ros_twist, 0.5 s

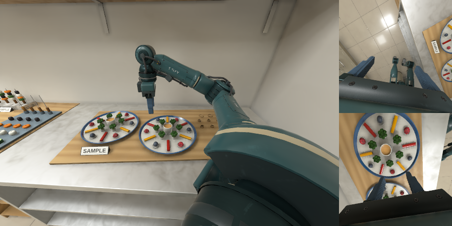R 440 -350 185, -1 0 -100, -71 71 1, 56. L 507 223 369, 0 0 -100, 0 -100 0, 110. Base. Head -49 32. Camera 88 -68 427, 56 -64 -52, -75 -66 0

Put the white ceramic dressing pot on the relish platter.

right_twist: {linear: {x: 0.001, y: 0.001, z: 0.003}, angular: {x: 0.00, y: 0.00, z: 0.00}}
right_gripper: {position: 0.056}
left_twist: {linear: {x: 0.000, y: 0.000, z: 0.000}, angular: {x: 0.00, y: 0.00, z: 0.00}}
left_gripper: {position: 0.110}
cmd_vel: {linear: {x: 0.000, y: 0.000}, angular: {z: 0.000}}
head: {pan: 0.00, tilt: 0.00}
